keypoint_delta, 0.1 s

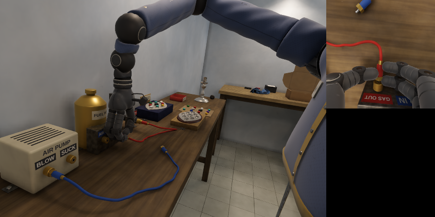R -113 297 623, 4 100 -1, -35 0 -94, 6, tips 0 -16 158, 15 12 160, -15 12 159. Base. Camera 1136, 3 28 96, 100 -9 0

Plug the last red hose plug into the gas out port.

R500500500500501494503501504t500522485i500481488m500481489 B500500500
